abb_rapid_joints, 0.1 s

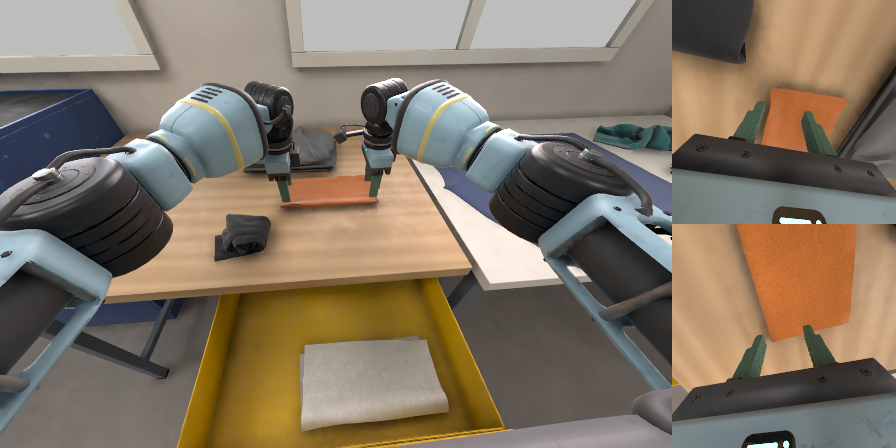R joints 123 11 -82 43 81 -91 -59, 705 -150 857, 8 0 -100, 100 1 8, 53. L joints 124 -1 -85 33 -96 89 -57, 704 72 859, 9 0 -100, 100 -1 9, 52. Torso joints 309. Base. Head -6 46. Camera 225 -8 1210, 70 -7 -72, -10 -99 0
T_ROB_R: MoveAbsJ [122.6,11.1,-82.0,43.4,81.1,-90.9,-58.5], vmax, fine, tool0;
T_ROB_R: g_MoveTo 52.7;
T_ROB_L: MoveAbsJ [124.4,-1.0,-85.4,32.5,-96.3,88.9,-57.0], vmax, fine, tool0;
T_ROB_L: g_MoveTo 52.4;
Set_torso [308.5];
Set_base [0.0,0.0,0.0];
Set_head [-5.8,45.7];

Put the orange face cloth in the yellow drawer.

T_ROB_R: MoveAbsJ [121.8,11.3,-82.0,44.0,80.6,-90.0,-58.1], vmax, fine, tool0;
T_ROB_L: MoveAbsJ [123.7,-0.9,-85.6,32.8,-96.6,88.2,-56.8], vmax, fine, tool0;
Set_base [-0.1,0.0,0.0];
Set_head [-5.7,45.6];
